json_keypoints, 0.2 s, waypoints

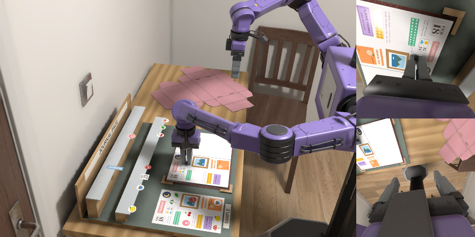R 459 -80 285, 0 0 -100, 0 -100 0, 94. L 596 205 42, -6 0 -100, 100 0 -6, 10. Base. Camera 455 1256 919, 14 -82 -55, -98 -18 2
{"right": {"points": [459.3, -80.0, 404.8, 459.3, -22.9, 284.8, 459.1, -136.9, 284.7]}, "left": {"points": [603.0, 205.0, 162.2, 611.0, 205.5, 41.6, 581.0, 205.5, 43.3]}, "base": [0.0, 0.0, 0.000]}

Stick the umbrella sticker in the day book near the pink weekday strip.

{"right": {"points": [458.8, -80.0, 405.0, 458.9, -22.9, 285.1, 458.8, -136.9, 285.0]}, "left": {"points": [598.3, 205.9, 165.1, 609.2, 206.3, 44.2, 573.2, 206.3, 46.3]}}
